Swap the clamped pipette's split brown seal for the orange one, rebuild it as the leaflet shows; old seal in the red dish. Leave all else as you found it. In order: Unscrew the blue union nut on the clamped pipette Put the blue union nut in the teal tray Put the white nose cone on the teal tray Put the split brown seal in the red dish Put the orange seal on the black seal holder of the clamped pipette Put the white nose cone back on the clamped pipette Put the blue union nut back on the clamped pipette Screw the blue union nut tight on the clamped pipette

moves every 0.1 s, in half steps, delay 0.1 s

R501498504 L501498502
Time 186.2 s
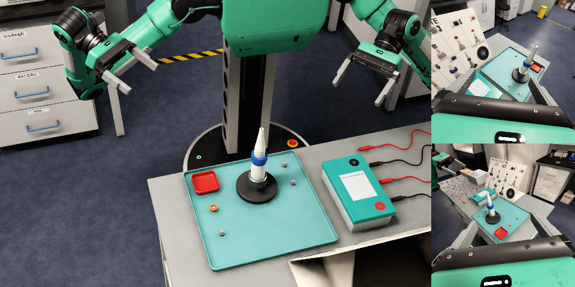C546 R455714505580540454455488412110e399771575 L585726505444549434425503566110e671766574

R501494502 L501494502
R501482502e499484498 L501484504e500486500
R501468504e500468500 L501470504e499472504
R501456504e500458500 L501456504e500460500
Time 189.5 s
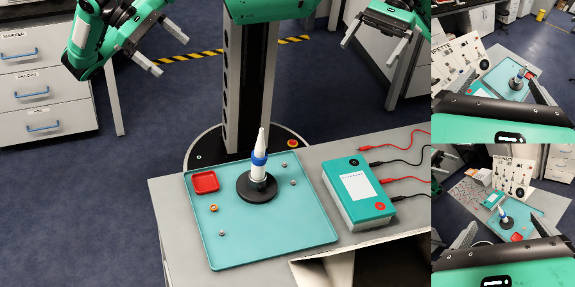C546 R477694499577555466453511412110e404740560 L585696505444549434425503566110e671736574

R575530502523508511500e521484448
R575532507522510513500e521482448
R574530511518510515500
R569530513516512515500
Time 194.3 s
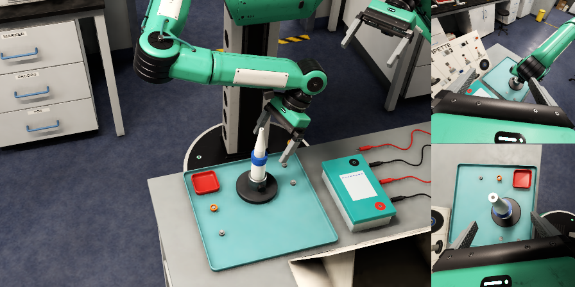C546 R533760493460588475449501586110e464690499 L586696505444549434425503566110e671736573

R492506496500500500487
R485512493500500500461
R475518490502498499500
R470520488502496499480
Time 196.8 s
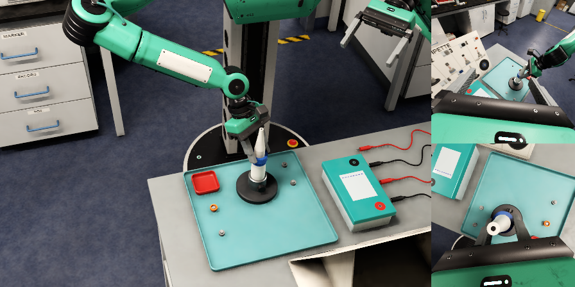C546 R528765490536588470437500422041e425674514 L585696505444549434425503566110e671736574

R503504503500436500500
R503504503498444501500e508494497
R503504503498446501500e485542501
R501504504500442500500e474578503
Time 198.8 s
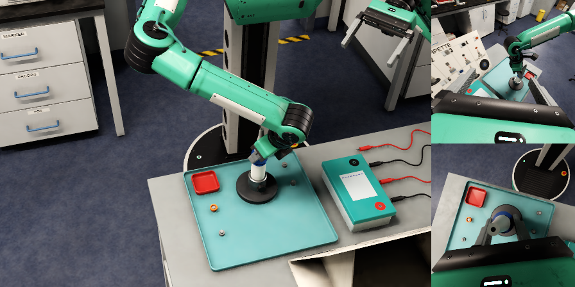C546 R527765490467588534572500570043e461684500 L586696505444549434425503566110e671736574

R499498503
hold
hold
hold
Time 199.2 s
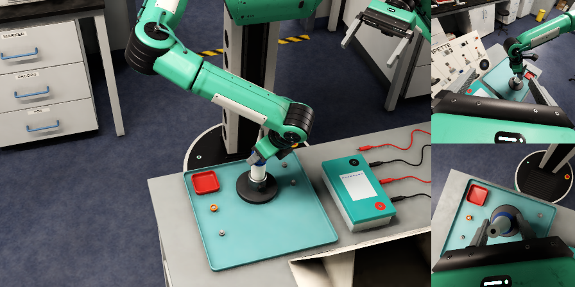C546 R526766490466588533569500572055e461684500 L586696505444549434425503566110e671736573

R498498501499512498500
R501498502499526498500
R499498504500548500500
R499498504500572500500e464508507
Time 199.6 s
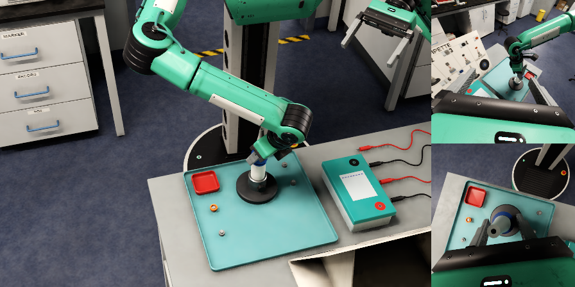C546 R527766491470588535576500565055e460684500 L586696505444549434425503566110e671736574

R501500504500590500500
R503500501500600500500
R503498501499604498500e427504522
R503498501499608498500
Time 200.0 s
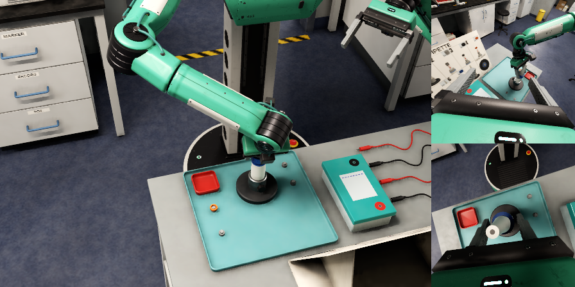C546 R527766491497589546600501505055e448686503 L586696505444549434425503566110e671736573

R503498501501608497500
R503498501501606497500e426492536
R504498499500604500500
R504496499500602500500
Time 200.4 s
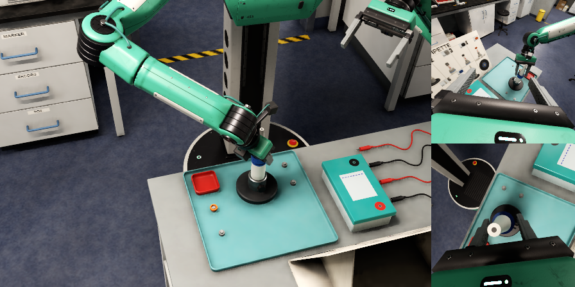C546 R528766491533588533571500430055e430685511 L586696505444549434425503566110e671736573

R502498499499588498500e473458518
R501498497499574498500
R502498499502570499500
R500498500502566499500e510460498
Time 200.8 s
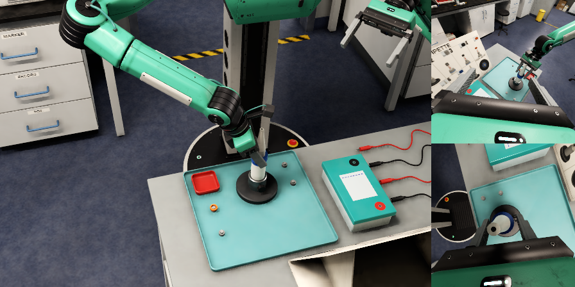C546 R529766490547588501503499400055e423675516 L586696505444549434425503566110e671736574

R498498501500564500500
R498500501501562502500
R498500501501566502500
R497498499500574500500
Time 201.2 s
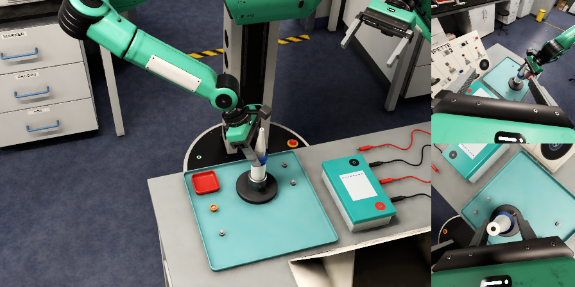C546 R528766490543588482462500408055e424672515 L586696505444549434425503566110e671736574

R497498497499580498500e518538485
R497498499500590500500
R498498501500600500500e564536464
R497498499500608500500
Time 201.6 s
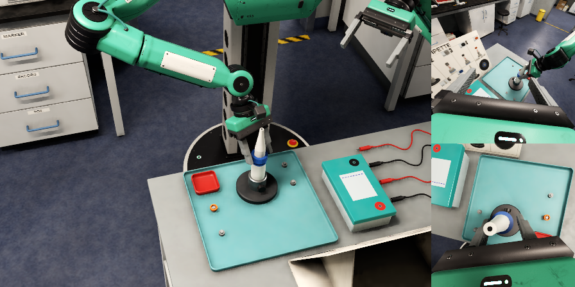C546 R528765489525588461416500446055e428680512 L585696505444549434425503566110e671736573

R496500501500608500500e586532462
R495500504500608500500
R495498504501608502500
R495500504501600502500e570532481
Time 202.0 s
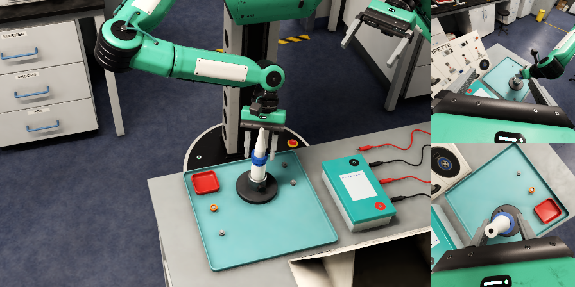C546 R527765489489588454403501526055e445687504 L586696505444549434425503566110e671736574

R498500505501588502500
R498498505500564500500
R497498503500540500478
R497498503500522500500
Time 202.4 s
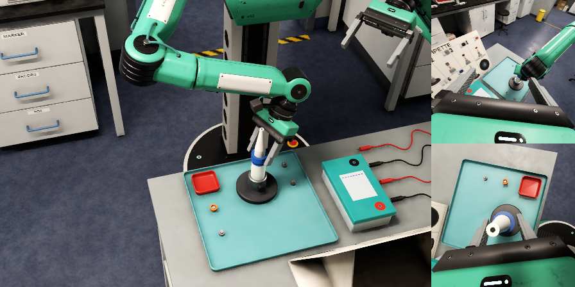C546 R527765489463588471439501579055e456694501 L586696505444549434425503566110e671736573

hold
hold
hold
R498498501500490500500
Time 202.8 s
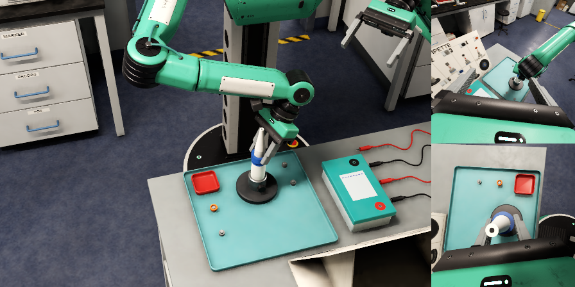C546 R527765489460588475447500585042e457695501 L586696505444549434425503566110e671736573

R498498501500480500500
R500498500500460500500
R500498500500434500500e470474505
R502498499500414500500
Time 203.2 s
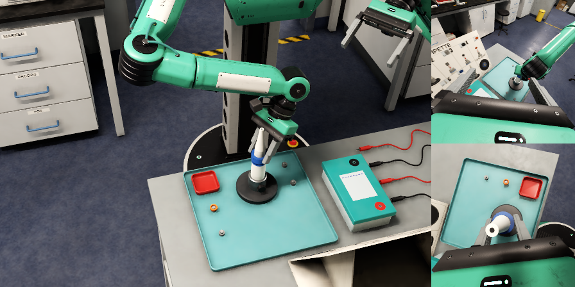C546 R527765489468588466428500570042e455693501 L586696505444549434425503566110e671736573

R502498499500402500500e438468516
R504498499500396500500
R504498501500394500500e419472530
R503500501500394500500e421466535
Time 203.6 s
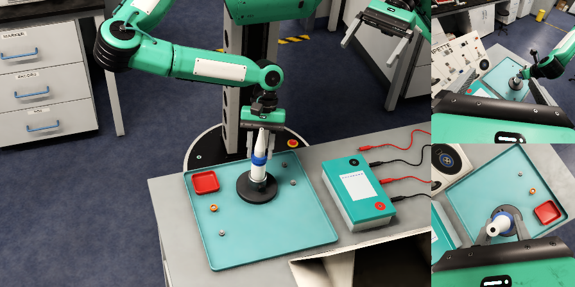C546 R528765489500588453400500501042e442687505 L586696505444549434425503566110e671736573

R503500503500392500500
R503500503500400500500e444466533
R504500505500412500500e470454522
R504500505500420500500e493442511
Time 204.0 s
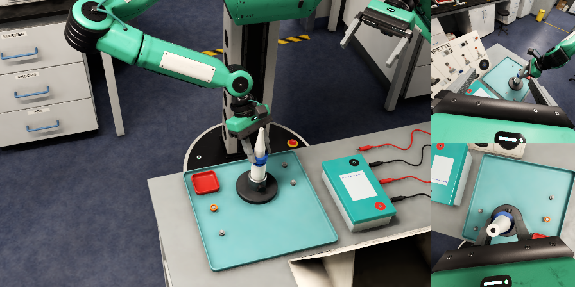C546 R528765489533588467429500429042e426679513 L585696505444549434425503566110e671736574

R502500506500430500500
R502500506500438500500e515460499
R501500504500442500500e506490498
R501500504498442501500e485538501
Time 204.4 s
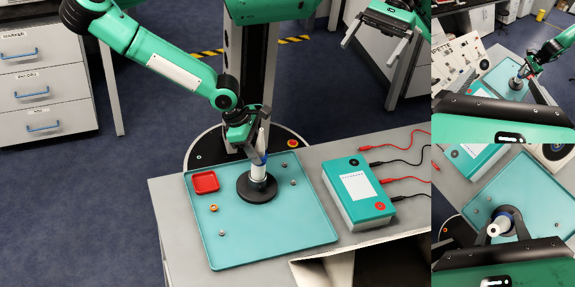C546 R528765490545588488474500403042e426668515 L586696505444549434425503566110e671736573

R501500504500438500500e480572503
R499500504500434500500e487580500
R500500506498428501500e499584496 Le499500503
R498500507500412500500
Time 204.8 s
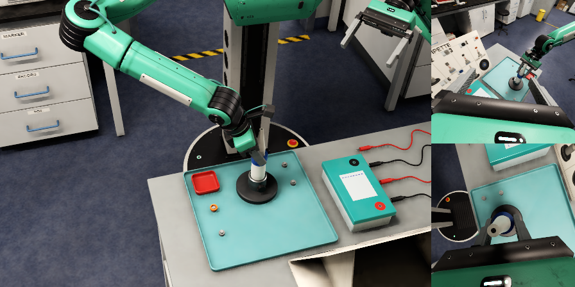C546 R529765490545588511523500403042e422680516 L586696505444549434425503566110e671736573

R498500505500398500500
R498500505498394501500
R496500506498392501500
R495500504498394501500e582508463
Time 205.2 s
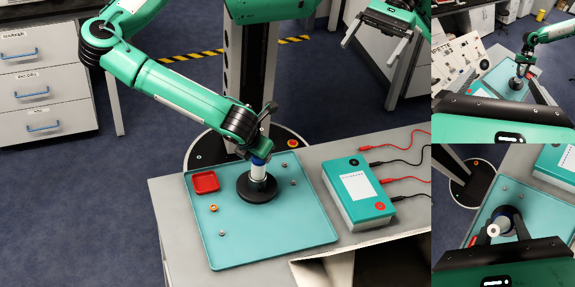C546 R528765491525588540584500446042e431689510 L586696505444549434425503566110e671736574

R495500504497392499500
R494500502499392498500e585492471
R494500502499396498500e582476474
R496500501497408499500
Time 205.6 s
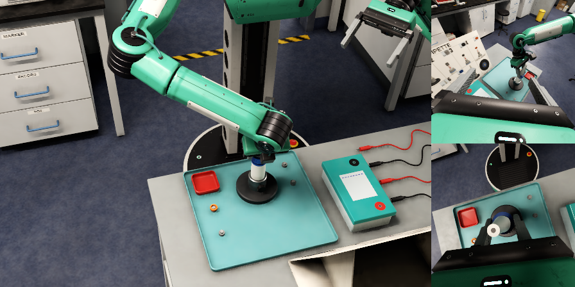C546 R527765491488588546597500526042e449689503 L586696505444549434425503566110e671736574

R496500499499422498500
R496500501499448498500
R498500501499470498514
R498500501500486500513
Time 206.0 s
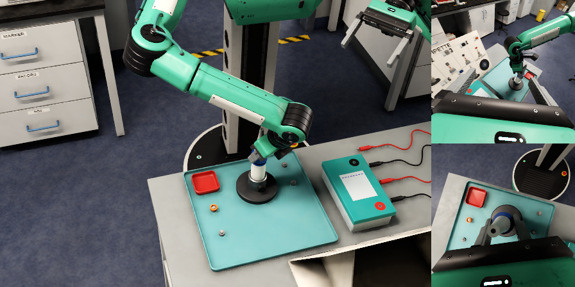C546 R526765490466588533570500571049e460686500 L586696505444549434425503566110e671736573

hold
hold
hold
hold
R499498503499512498500
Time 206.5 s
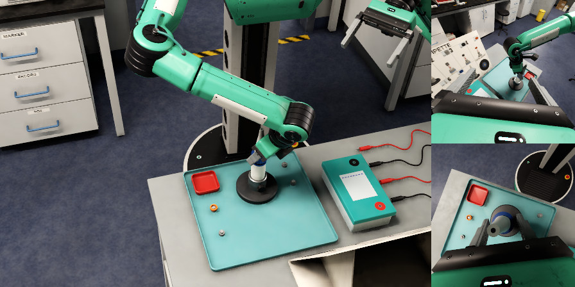C546 R526765490466588532569500572055e461686500 L586696505444549434425503566110e671736573

R499500504499528498500
R499500504500550500500e480502503
R501498502500570500500 Le500502500
R503496501500588500500
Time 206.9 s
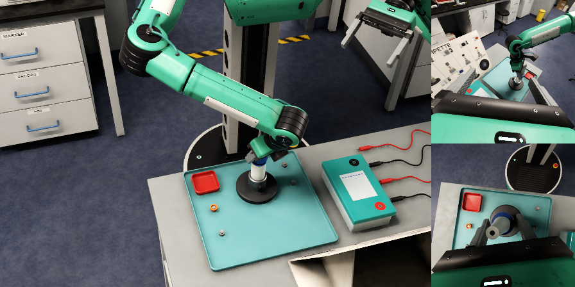C546 R527766491477588541587500549055e457686500 L586696505444549434425503566110e671736573

R503498503500602500500
R501502504501608497500
R503498501499606498500
R502498499500606500500
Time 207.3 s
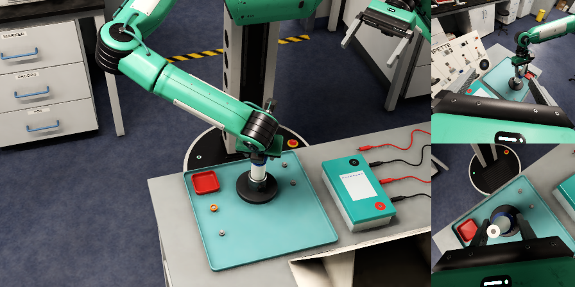C546 R528766491512589545596500473055e442688505 L586696505444549434425503566110e671736574

R502498499501606497500e428490535
R502498499499604498500
R502496499500602500500
R502496499500592500500e469464520
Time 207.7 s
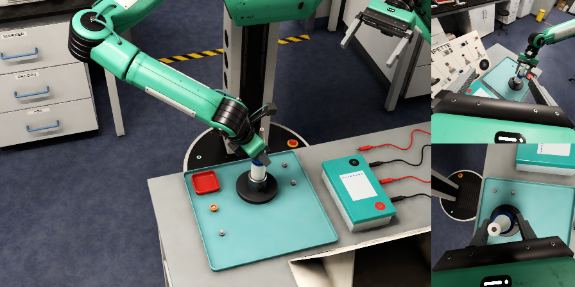C546 R528765491541589522548499412055e426686513 L586696505444549434425503566110e671736573

R502498499499580498500 Le499500504
R502498499499572498500e496468506
R500500500502568499500e508464497
R501496497502566499500
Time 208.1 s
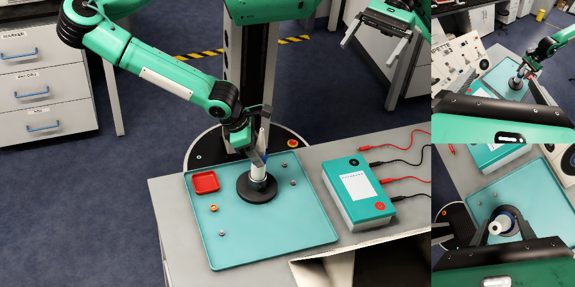C546 R529765490547588494489499401055e421678517 L586696505444549434425503566110e671736573

R498500501500566500500
R496502501501570502500
R497496499500578500500
R497498499500584500500e533536479
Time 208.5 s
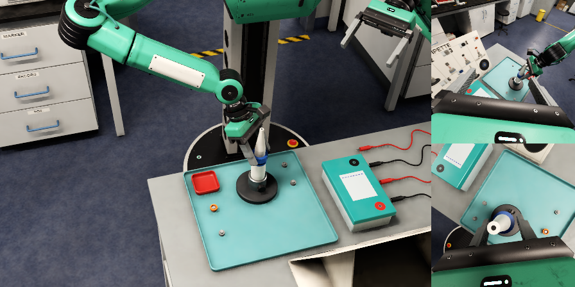C546 R528765490538588472440500420055e422678516 L586696505444549434425503566110e671736574

R497498497500594500500 Le500504494
R497498499500604500500
R498498501500606500500
R496500501500608500500e586532462
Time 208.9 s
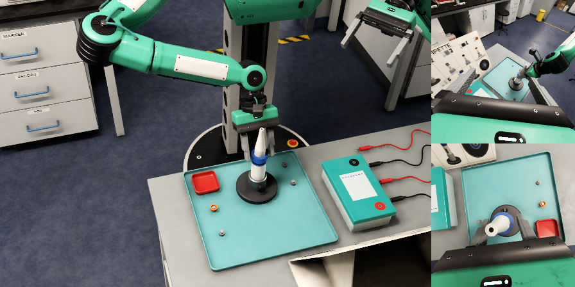C546 R528765489510588454402501481055e432686510 L586696505444549434425503566110e671736573

R494498502501608502500
R495498504501608502500
R496500506501596502500e562530484
R496500506501582502500
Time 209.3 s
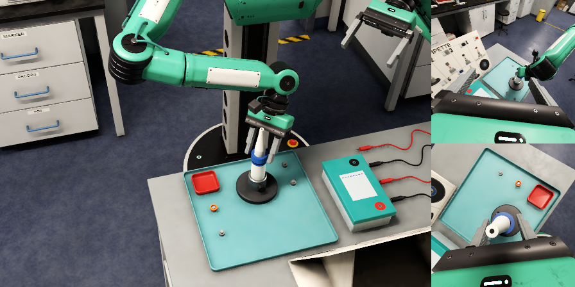C546 R527765489473588462419501558055e449694503 L586696505444549434425503566110e671736573

R498498505500558500500
R497498503500534500478
R499498503500516500500
R499498503
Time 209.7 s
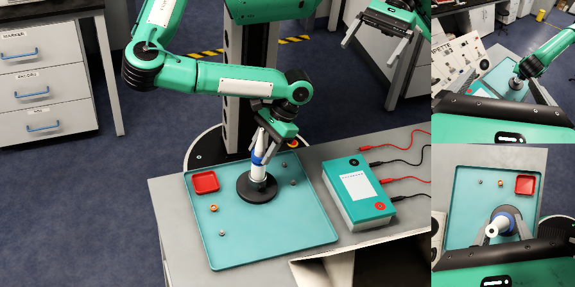C546 R527765489461588475447501585042e456698502 L586696505444549434425503566110e671736574

hold
R499498503500498500500
R499498503500488500500
R499498503500474500500
R500498500500450500500
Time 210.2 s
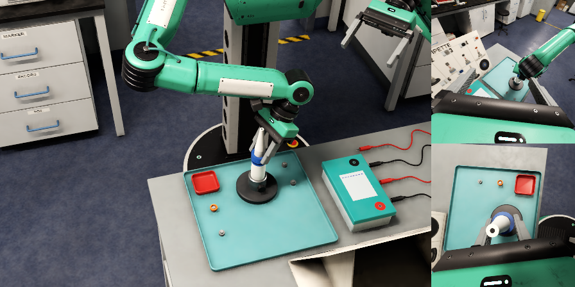C546 R527765489461588474444500583042e456698502 L586696505444549434425503566110e671736574

R500498500500428500500
R502498499500412500500e448468510
R502498499500400500500
R503498501500394500500e422468526
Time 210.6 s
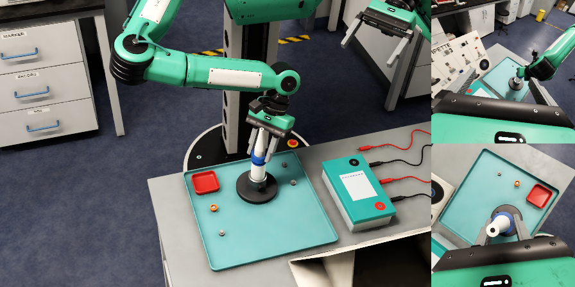C546 R527765489484588456406500535042e444691505 L586696505444549434425503566110e671736573

R503498501500394500500e416466533
R503498503500394500500e419464536
R504498505500396500500
R504498505500402500500e448466532
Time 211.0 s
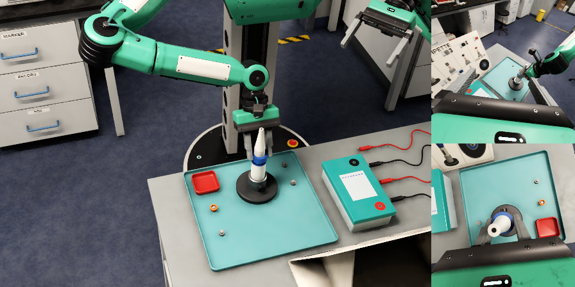C546 R528765489517588456407500465042e431685510 L586696505444549434425503566110e671736573

R502498506499410498500e471446521
R502500506500418500500
R502500506500430500500e503458503
R500498506500436500500
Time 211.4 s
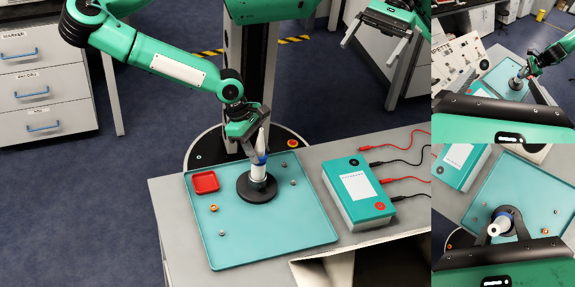C546 R529765490541588477452500412042e423675515 L586696505444549434425503566110e671736573

R500498506500436500500e500504500
R500500506500434500500e486552503
R500500506500432500500e487576500 Le499500504
R498500505500428500500e501576496 Le498498505
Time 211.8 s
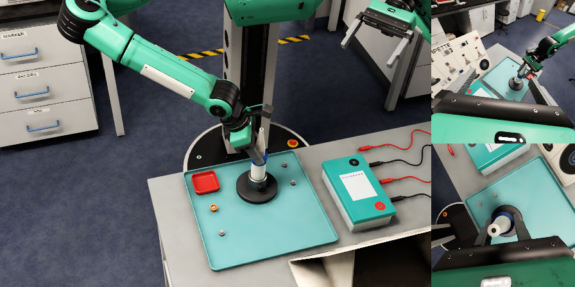C546 R529765490547588503506500400042e421681516 L586696505444549434425503566110e671736573

R498500507498416501500
R496500506498404501500
R496500506500396500500
R496500506498394501500
